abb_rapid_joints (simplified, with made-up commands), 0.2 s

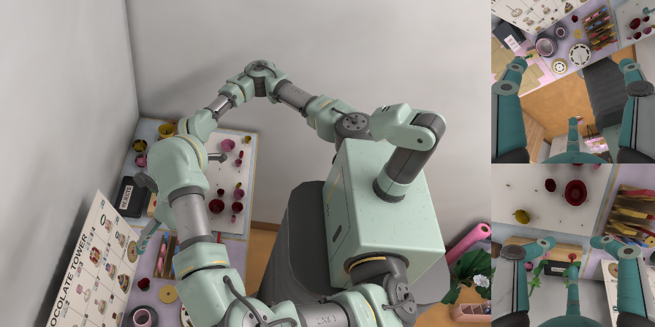R joints 72 52 -85 108 108 -102 21, 461 -275 182, 1 0 -100, 40 92 0, 61, tips 0 -38 146, 33 19 147, -33 19 147. L joints 123 26 -94 96 -100 120 -60, 446 99 520, 0 0 -100, 0 -100 0, 142, tips 0 82 147, 71 -41 147, -71 -41 147. Torso joints 498. Base. Camera 381 515 1291, -6 -62 -78, -99 -4 11
T_ROB_R: MoveAbsJ [72.5,52.4,-84.8,108.5,108.4,-102.3,21.3], v10, fine, tool0;
T_ROB_R: g_MoveTo 60.8;
T_ROB_R: Set_thumb [0.0,-38.4,146.3];
T_ROB_R: Set_index [33.1,19.2,146.6];
T_ROB_R: Set_middle [-33.3,19.4,146.7];
T_ROB_L: MoveAbsJ [123.1,26.2,-94.0,96.3,-100.2,120.0,-59.7], v10, fine, tool0;
T_ROB_L: g_MoveTo 142.1;
T_ROB_L: Set_thumb [0.0,82.0,146.6];
T_ROB_L: Set_index [71.1,-41.0,146.5];
T_ROB_L: Set_middle [-71.1,-41.0,146.5];
Set_torso [498.2];
Set_base [0.0,0.0,0.0];

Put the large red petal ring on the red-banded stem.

T_ROB_R: MoveAbsJ [66.3,55.8,-86.8,116.6,100.4,-98.0,29.0], v300, fine, tool0;
T_ROB_R: g_MoveTo 60.9;
T_ROB_R: Set_thumb [0.0,-38.5,146.3];
T_ROB_R: Set_index [33.2,19.2,146.5];
T_ROB_R: Set_middle [-33.4,19.5,146.7];
Set_base [0.0,0.1,0.0];
